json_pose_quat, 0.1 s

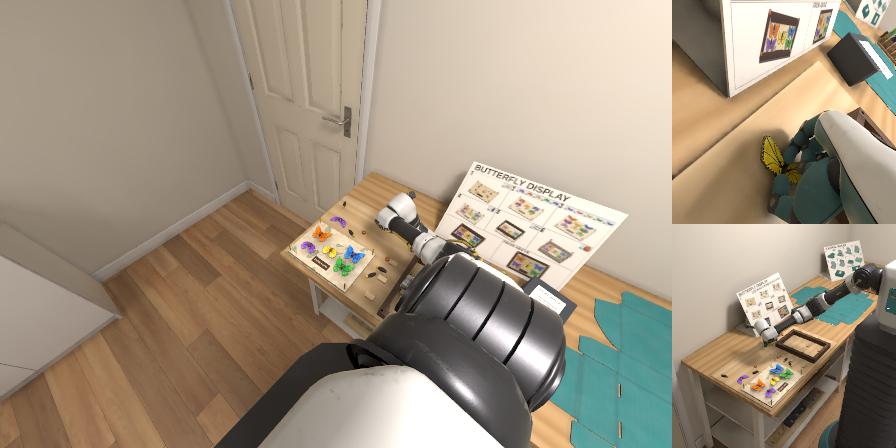R 180 -655 5, 0 0 -100, -94 -35 0, 5, tips 17 32 106, 18 61 108, 6 43 69, -10 40 61, -21 39 56. Base. Head -46 49. Camera 45 -62 739, 46 -47 -75, -72 -70 0
{"arm": {"position": [0.180, -0.655, 0.005], "rotation": [0.000, 0.822, -0.569, -0.001], "gripper": 0.005, "thumb": [0.017, 0.032, 0.106], "index": [0.018, 0.061, 0.108], "middle": [0.006, 0.043, 0.069], "ring": [-0.010, 0.040, 0.061], "little": [-0.021, 0.039, 0.056]}, "base": [0.000, 0.000, 0.000], "head": [-0.800, 0.849]}

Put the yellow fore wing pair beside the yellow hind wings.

{"arm": {"position": [0.181, -0.655, 0.004], "rotation": [-0.001, 0.822, -0.570, -0.001], "gripper": 0.000, "thumb": [0.017, 0.034, 0.105], "index": [0.019, 0.056, 0.106], "middle": [0.006, 0.043, 0.066], "ring": [-0.010, 0.040, 0.059], "little": [-0.021, 0.039, 0.054]}}
